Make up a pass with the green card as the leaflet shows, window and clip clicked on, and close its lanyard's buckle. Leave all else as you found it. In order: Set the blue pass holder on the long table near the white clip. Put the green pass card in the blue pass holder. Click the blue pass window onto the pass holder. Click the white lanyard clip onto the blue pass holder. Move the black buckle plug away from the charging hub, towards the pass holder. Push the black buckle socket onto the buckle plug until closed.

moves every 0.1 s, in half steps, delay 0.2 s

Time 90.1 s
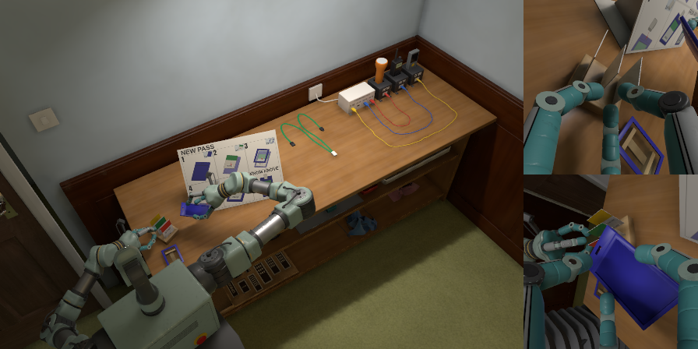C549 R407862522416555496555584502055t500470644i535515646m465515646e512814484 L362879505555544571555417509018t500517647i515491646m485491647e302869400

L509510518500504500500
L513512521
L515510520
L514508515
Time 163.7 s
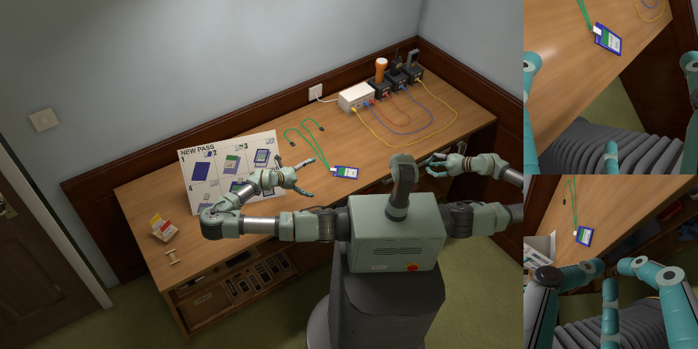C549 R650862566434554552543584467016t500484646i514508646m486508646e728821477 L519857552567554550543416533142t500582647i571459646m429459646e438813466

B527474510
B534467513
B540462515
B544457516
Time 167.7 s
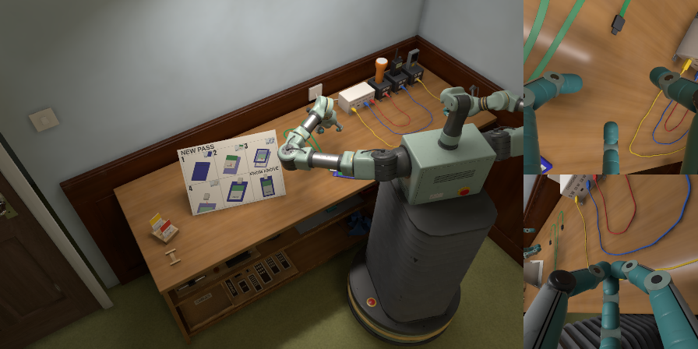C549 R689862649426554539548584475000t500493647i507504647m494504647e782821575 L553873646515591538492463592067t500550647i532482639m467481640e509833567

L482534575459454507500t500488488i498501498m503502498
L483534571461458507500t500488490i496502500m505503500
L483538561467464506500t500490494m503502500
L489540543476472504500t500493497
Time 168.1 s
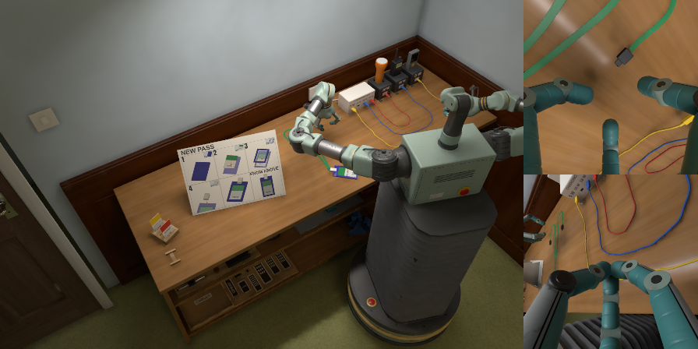C549 R689862649426554539548584475000t500493647i507504647m494504647e782821575 L550879657505598518469484594044t500536639i523487632m476486633e519830582

L490542527486482503500t500495499
L495534514494490504500t500505503i497502499m503502499
L496524504t500506501i500501500m501500500
L498512498t500498500
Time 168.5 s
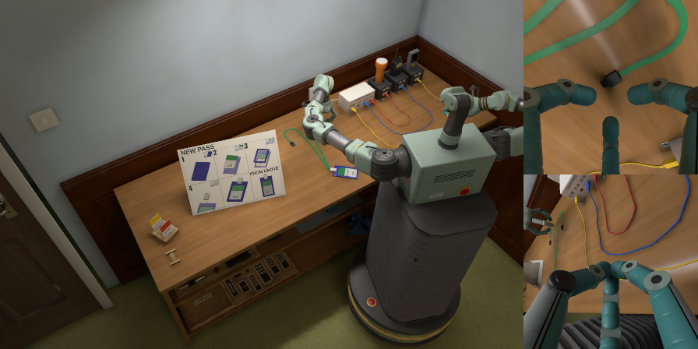C549 R690862649426554539548584475000t500493647i507504647m494504647e782821575 L547888667501600501451500587033t500526632i521488633m479488633e534829597

Ri494497497m506497497 L498504498500500500500t500494498i501499500m499499500
hold
Lm499500500
hold
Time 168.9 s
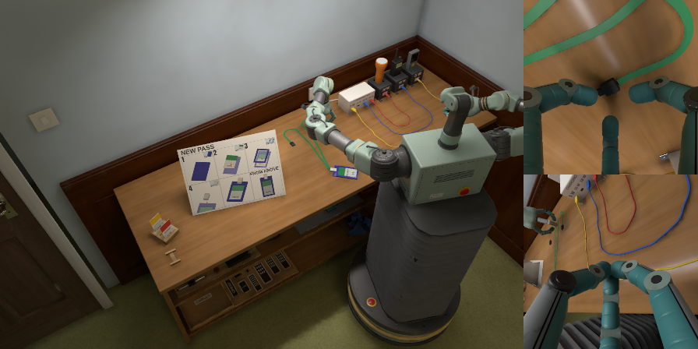C549 R690862649426554539548584475000t500493647i507504647m494504647e782821575 L547890667500600500451500587033t500527633i520489633m480488632e535830597

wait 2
R498496498t500504498m505497497 L496498496
R496496498
L496498496
hold
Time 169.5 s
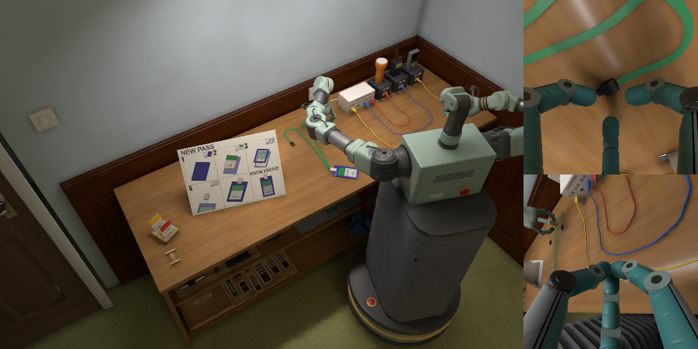C549 R690862649426554539548584475000t500493647i507504647m494504648e782821575 L547890667500600500451500587032t500524632i521488632m479488632e535830597

hold
hold
L500502496
L500508498
L500520498
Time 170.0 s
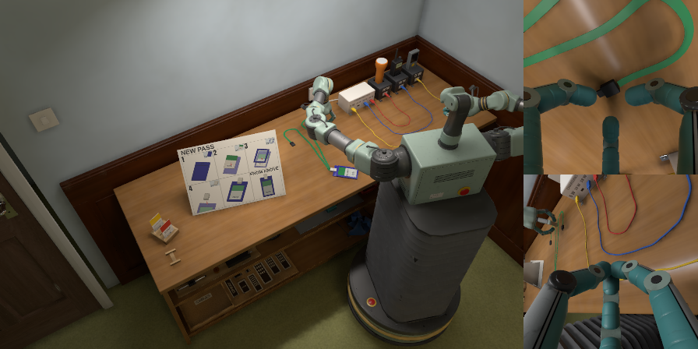C549 R689862649426554539548584475000t500493647i507504647m494504647e781821575 L547890667500600500451500587032t500524632i521488632m479488632e535830597

L502526498500502500500
L502532498
L502530498
L500526498
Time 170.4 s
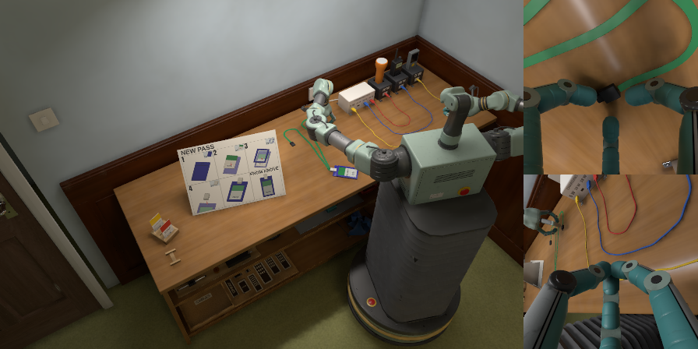C549 R689862649426554539548584475000t500493647i507504647m494504647e781821575 L547894667500600500451500587032t500524632i521488632m479488632e536832597

L498518496
hold
hold
hold
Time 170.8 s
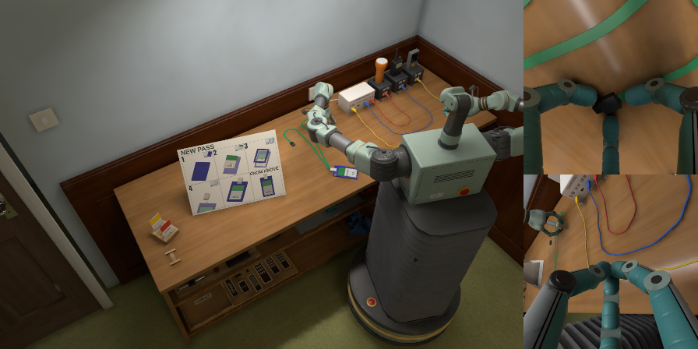C549 R689862649426554539548584475000t500493647i507504647m494504647e782821575 L547899667500600500451500587032t500524632i521488632m479488632e537835597

Lt500496500i497502500m503502500
Lt500488500i490506500m510506500
Rt500503498 L500498498i490506500m510506500
Lt500493500i493504500m507504500
Lt500500499i495502497m505502497
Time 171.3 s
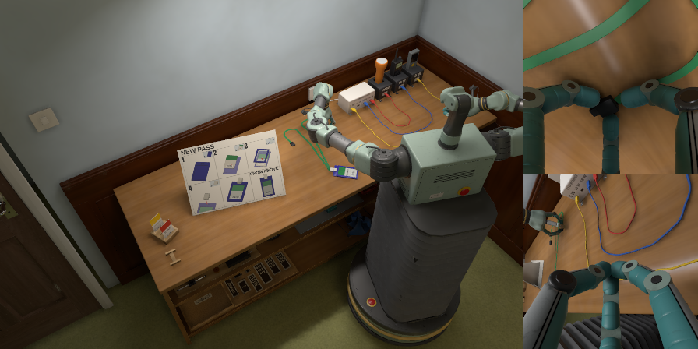C549 R689862649426554539548584475000t500493647i507504647m494504647e782821575 L547899667500600500451500587020t500517632i516491633m484491633e537835597

Rt500504498 Lt500498498i491504495m509504495
Rm505498497 Lt500496497i489505493m511505493
hold
hold
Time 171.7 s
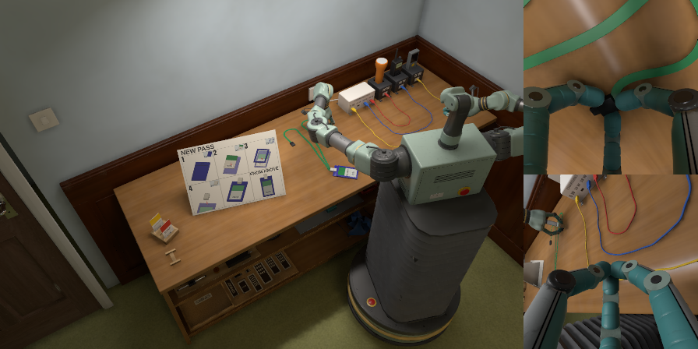C549 R689862649426554539548584475000t500492647i507504647m494504647e781821575 L547899667500600500451500587015t500513631i516493634m485494634e537835597

hold
hold
L498494498
L498488498
L498478496
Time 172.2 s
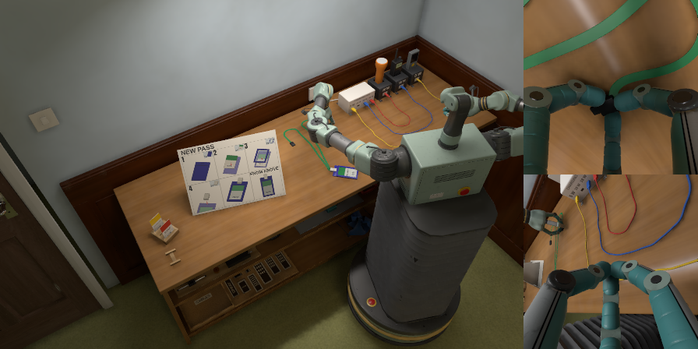C549 R689862649426554539548584475000t500493647i507504647m494504647e781821575 L547899667500600500451500587014t500513631i516494634m485494634e537835597

L500470496
L500470496
L500478498
L498488498
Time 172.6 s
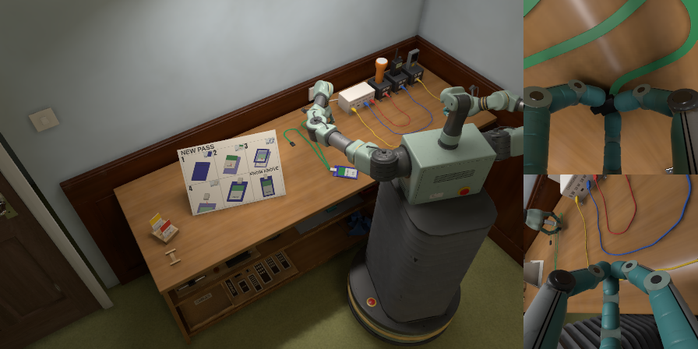C549 R689862649426554539548584475000t500493647i507504647m494504647e782821575 L547895667500600500451500587014t500513631i515494634m485494634e536833597

hold
hold
hold
L507498490502508498500
L517498481502518498500
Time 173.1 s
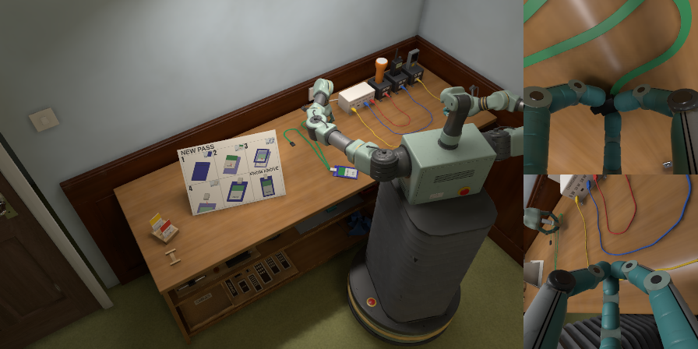C549 R689862649426554539548584475000t500493647i507504647m494504647e782821575 L547894667500600500451500587014t500513631i515494634m485494634e536832597

L537498463500534500500
L556498448500550500500
L571500435500566500500
Ri495497497 L580502428500574498500
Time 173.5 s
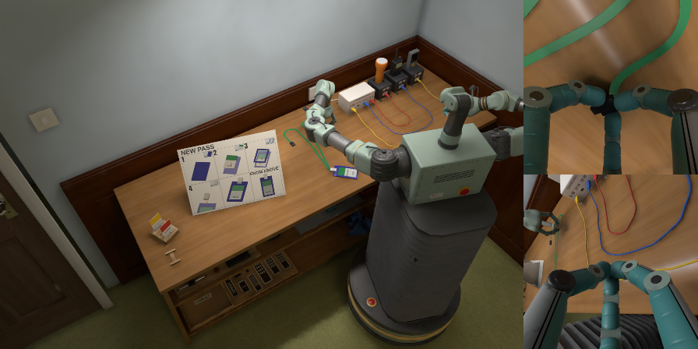C549 R689862649426554539548584475000t500493647i507504647m494504647e782821575 L551894664500600500464500593014t500513631i515494634m485494634e532832594

L577504430498572498500
L569508437498562498500
L550514454498546500500
L532520468500532500500
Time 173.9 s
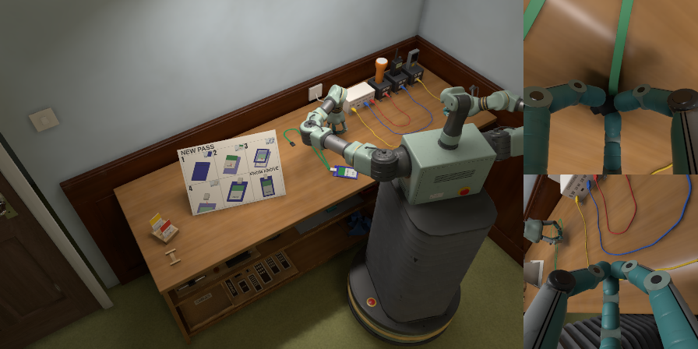C549 R689862649426554539548584475000t500493647i507504647m494504647e781821575 L565894652500600500507500600014t500513631i515494634m485494634e528833591

L515520483500520500500
L507516492500516498500
L500510496500526498500
L500504498500540498500
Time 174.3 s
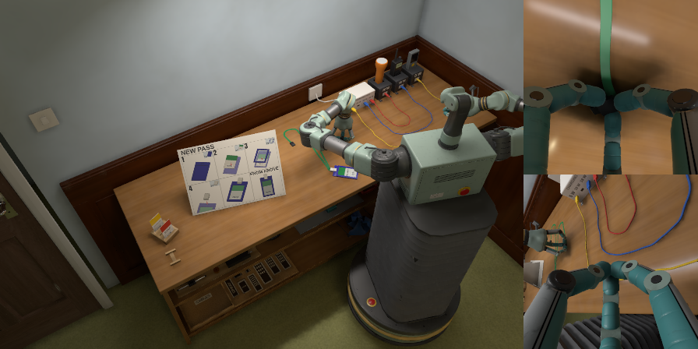C549 R689862649426554539548584475000t500493647i507504647m494504647e781821575 L571898647500600500525500597014t500513631i515494634m485494634e528834590

L500500498500558500500
L500500498500570500500e504490506
L500500496500572500500
L498500496500564500500
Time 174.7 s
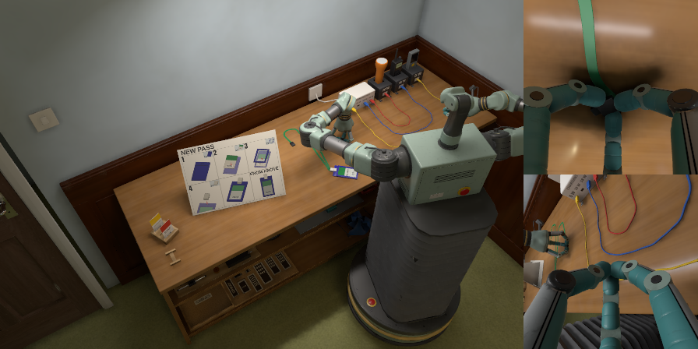C549 R689862649426554539548584475000t500493647i507504647m494504647e781821575 L571899646501600500546500589014t500513631i515494633m484494634e528834591

R498496498 L498500496500548500500
L498500498500532500500
hold
hold
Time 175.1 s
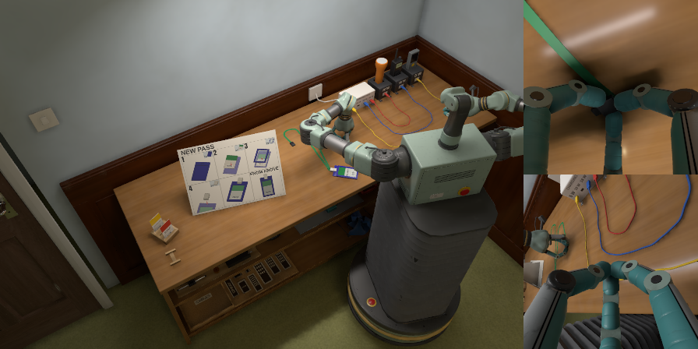C549 R689862649426554539548584475000t500493647i507504647m494504647e781821575 L572899646500600499579500561014t500513631i515494633m484495633e528831591

hold
hold
L498500498500500500500m511503494
Lt500500499i493501496m507501496
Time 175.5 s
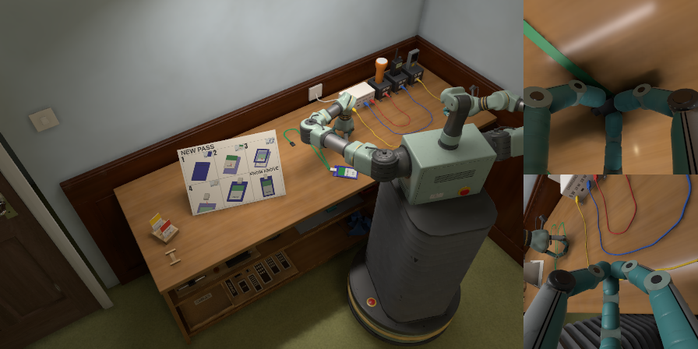C549 R689862649426554539548584475000t500493647i507504647m494504647e781821575 L572899646500600499582500557014t500513631i515494633m484495633e528831591

Lt500506501i500497498m500497498
Lt500511502i505494499m495494499
Lt500510501i506494499m495493499
Li507495500m495494500
Li503498500m498497500
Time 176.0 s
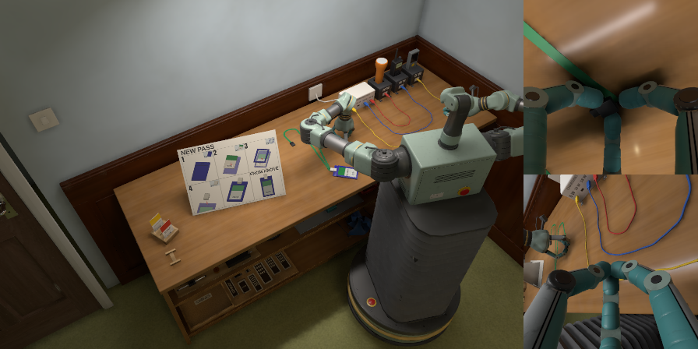C549 R689862649426554539548584475000t500493647i507504647m494504647e781821575 L572899646500600499582500557023t500520633i517491632m482491632e528831592

Lm499499500
L500496498
L500488498
L498478498
L498464498502500500500
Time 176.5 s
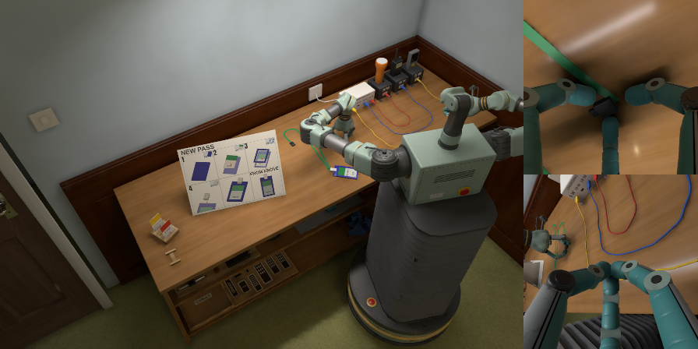C549 R689862649426554539548584475000t500493647i507504647m494504647e781821575 L572899646500600499582500557033t500525632i521488632m479487632e528831592

L498456498
L498458498
L498468498
L498480498
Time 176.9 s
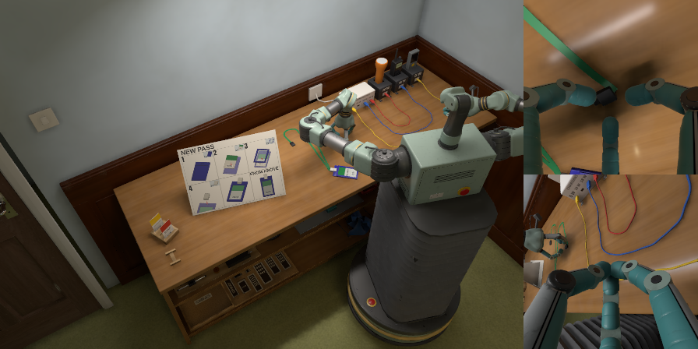C549 R689862649426554539548584475000t500493647i507504647m494504647e782821575 L572893646500600500582500557033t500525632i521488632m479487632e527828591

hold
hold
hold
L490496497500494500500
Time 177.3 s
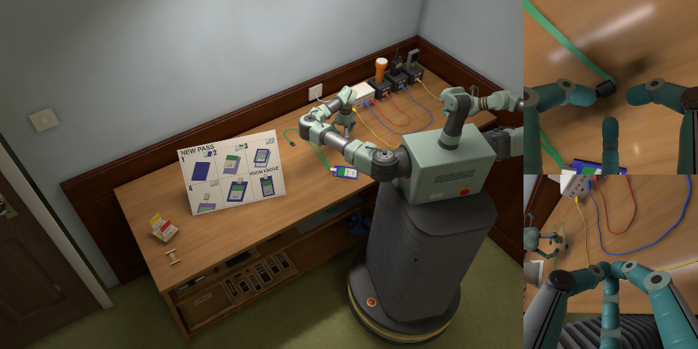C549 R689862649426554539548584475000t500493647i507504647m494504647e781821575 L572890646500600500582500557033t500525632i521488632m479487632e527826592

L478496496500486500500
L454494497500470500500
L436492495500458500500
L418490494500446500500
L408488493502440500500
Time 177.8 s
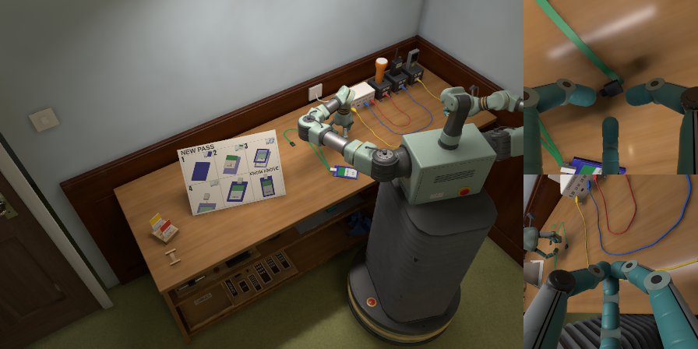C549 R689862649426554539548584475000t500493647i507504647m494504647e781821575 L568890646500600500577500564033t500525632i521488632m479487632e525826590

L404488493502436500500
L402488491500434500500
L404488493500434500500
L404488493500434500500
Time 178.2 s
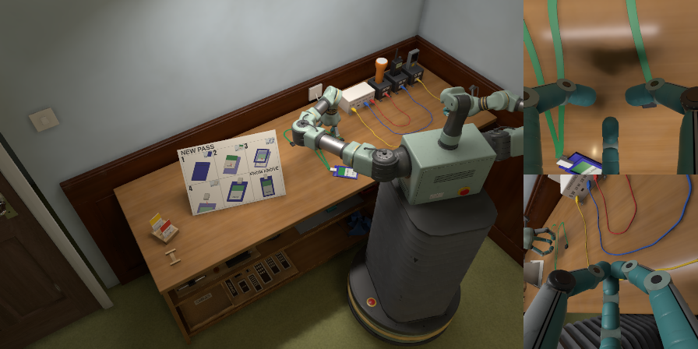C549 R689862649426554539548584475000t500493647i507504647m494504647e781821575 L553888645500600500550500587033t500525632i521488632m479487632e519825583

L404488493500436500500e482506475
L402486493500436500500
L402488493500436500500
L404488493500436502500
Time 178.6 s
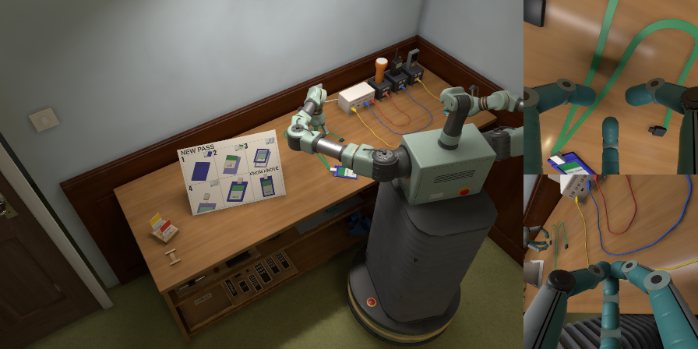C549 R689862649426554539548584475000t500493647i507504647m494504647e781821575 L533886644500600500506500600033t500525632i521488632m479487632e513826575

L410494493500438502500
L420500494500444502500
L438512493500458500500
L458522495502472500500
